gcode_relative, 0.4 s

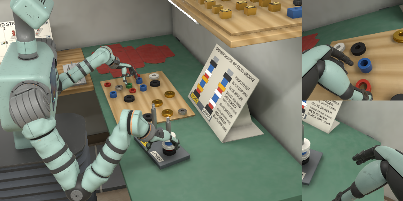R 440 -220 967, 0 34 -94, 100 0 0, 81, tips 13 -10 103, 18 89 104, 3 90 105. L 404 505 879, 25 -29 -93, -75 -66 0, 42, tips 13 -2 105, 12 -76 106, 5 -37 62. Base. Camera 293 -1304 1765, 10 87 -49, 99 -15 -6

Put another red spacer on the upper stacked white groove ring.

T2 G91 G1 X-1.2 Y7.1 Z-19.1 A-0.1 B-0.1 C0.7 S42.4
